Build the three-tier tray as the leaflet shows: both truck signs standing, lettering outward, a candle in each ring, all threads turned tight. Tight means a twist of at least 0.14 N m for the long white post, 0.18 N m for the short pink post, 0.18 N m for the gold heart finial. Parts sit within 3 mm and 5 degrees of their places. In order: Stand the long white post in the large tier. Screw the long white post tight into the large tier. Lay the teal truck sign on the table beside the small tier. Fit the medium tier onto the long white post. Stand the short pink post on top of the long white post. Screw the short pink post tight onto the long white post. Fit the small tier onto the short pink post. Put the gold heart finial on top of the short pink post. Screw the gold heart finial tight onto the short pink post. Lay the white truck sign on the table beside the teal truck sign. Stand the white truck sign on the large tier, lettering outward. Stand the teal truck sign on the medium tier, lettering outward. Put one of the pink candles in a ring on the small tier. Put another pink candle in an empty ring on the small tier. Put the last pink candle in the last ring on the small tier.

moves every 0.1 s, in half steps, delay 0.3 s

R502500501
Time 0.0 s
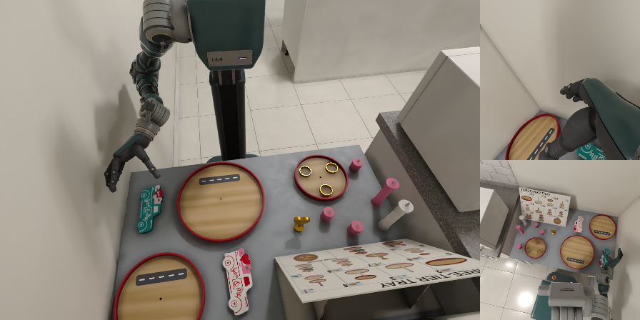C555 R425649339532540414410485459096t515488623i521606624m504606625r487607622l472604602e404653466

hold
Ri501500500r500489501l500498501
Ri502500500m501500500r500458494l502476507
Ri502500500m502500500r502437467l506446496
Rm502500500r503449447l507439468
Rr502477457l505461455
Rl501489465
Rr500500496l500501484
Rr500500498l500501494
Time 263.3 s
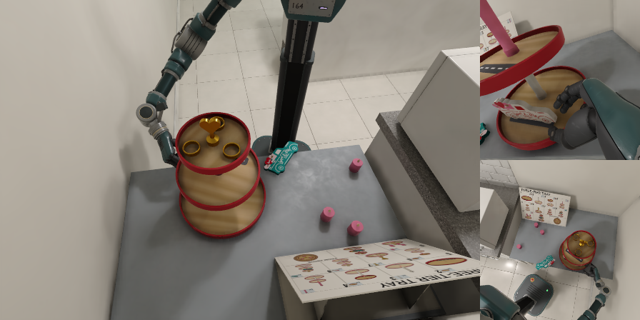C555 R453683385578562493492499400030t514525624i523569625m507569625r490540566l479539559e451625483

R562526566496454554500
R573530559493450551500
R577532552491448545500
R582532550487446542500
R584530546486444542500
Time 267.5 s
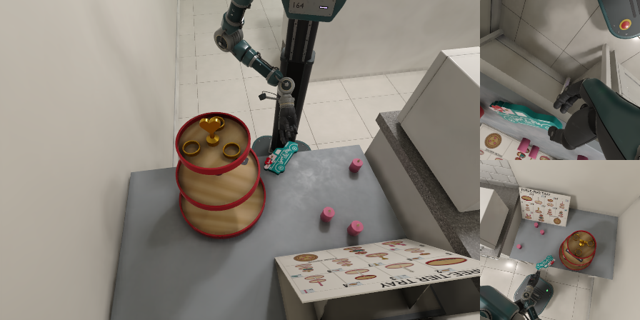C555 R545702415508500400500600500030t514524624i523569625m507569625r490540566l479539559e487643507

hold
hold
R502500501
hold
hold
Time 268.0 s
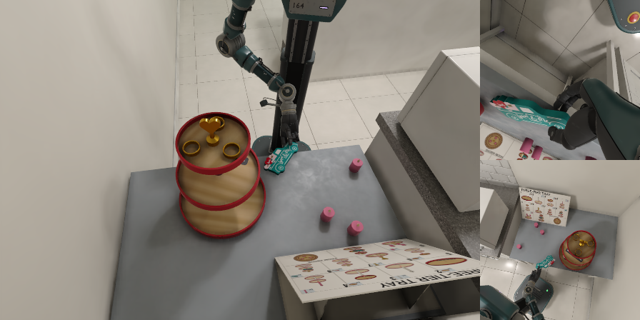C555 R546702409508500400500600500030t514524624i523569625m507569625r490540566l479539559e488645504

hold
R501502498
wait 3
R502500501t501506500i500495500m500496500
Rt501511500i500490500m500490500
Rt500512500i500489500m500489500
Rt500504499i500498500m500499500
Rt501515494i499494497m499495497r500500498l500500498
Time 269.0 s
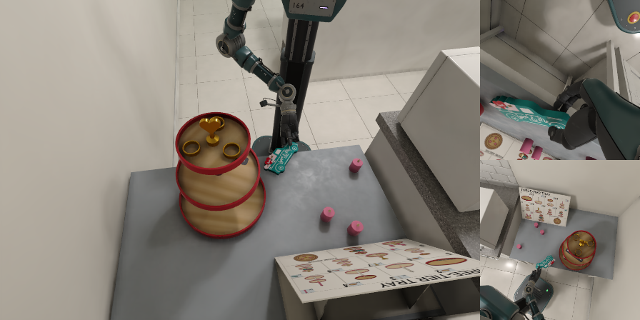C555 R546702409508500400500600500025t515527624i523567625m507567625r490540566l479539559e488645503

Rt503526488i498490495m499490494r500500497l501500497
R500496500t504531485i498485494m499486493
R500486500t504531484i498484493m499485492r500500497l501501497
R502476501t504531484i497482493m499484493r500500497
R503468499t504532483l500500498
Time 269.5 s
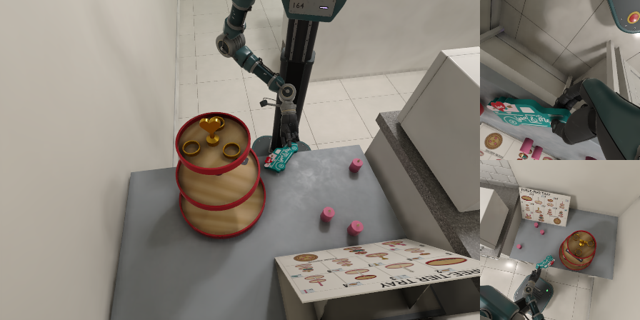C555 R546702409508500400500600500007t515538622i523560624m506560624r490540564l479539557e488645504

R503472499r500500497l500500498
Rt504531483m500486493l500500498
Rt503530485i499483493m500487494r500501497l500501498
Rt502528486m500488494l500501498
Rt502527487i499484493m500489494
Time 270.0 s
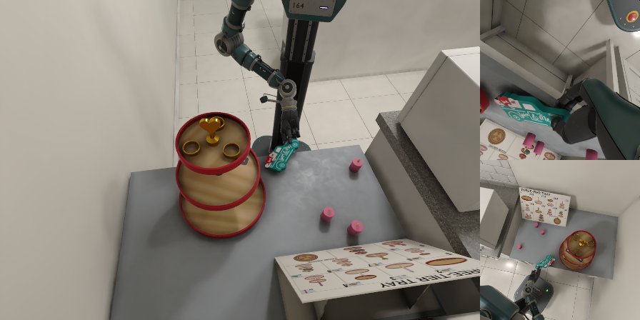C555 R546696409508501400500600501006t516538623i522560625m505558624r490540560l479540554e487644504

R502490501t501525488i498486494m500489495r499501498l500501499
R502474501t501524489i497487495m499490495
R500466500r499501499
R501464498r500502499
R503474499t501523490
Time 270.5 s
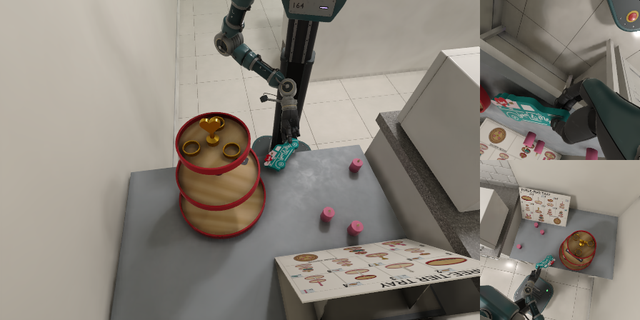C555 R546695409508500400500600500006t516537623i524559624m507558624r490542557l478541551e486643505

R503486499
hold
Rt501524489
hold
Rt500525488i498486494 B499500504
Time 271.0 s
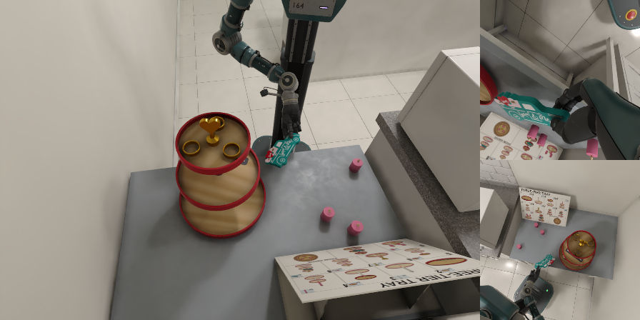C555 R546688409508500400500600500007t516537623i523559625m506558624r490543556l478542551e485643505

B496499516
B491498533
Rt501526488m500489495 B487496550
Ri498486495 B484495562
R501500503t501527487 B483494569
B482494571
